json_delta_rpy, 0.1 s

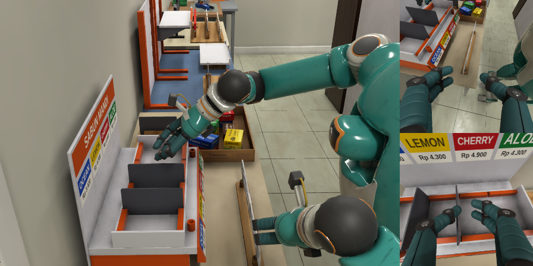R 551 -107 202, 71 -6 -71, -4 -100 4, 17, tips 0 -17 145, 12 17 146, -12 16 146. L 318 166 203, 13 -74 -66, -99 -17 1, 49, tips 0 34 146, 12 -33 147, -12 -33 147. Base. Camera 462 712 683, 0 -88 -47, -100 1 -1

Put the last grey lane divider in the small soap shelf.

{"right": {"position": {"x": 1.4, "y": -23.0, "z": -0.6}, "rotation": {"roll": 0.1, "pitch": 0.1, "yaw": 0.3}, "grip": 0.22}, "left": {"grip": 0.40}}
